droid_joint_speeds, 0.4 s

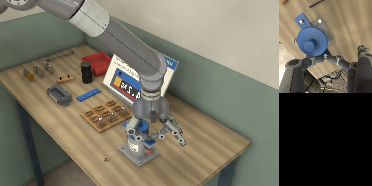R joints 50 60 13 75 -29 54 -11, 550 -443 103, 0 1 -100, 80 -59 0, 6, tips 0 -16 158, 30 107 171, 0 13 160, -30 106 171. Torso joints 928. Base. Camera -11 -1001 818, 56 61 -56, 74 -68 0

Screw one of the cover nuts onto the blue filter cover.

[0.04, 0.01, 0.07, 0.00, -0.11, 0.01, -0.18, 0.95, 0.000, -0.019, 0.010, 0.000, 0.007, -0.005, 0.000, 0.026, 0.012, 0.000, 0.008, -0.004, 0.000, 0.000, 0.000, 0.000]
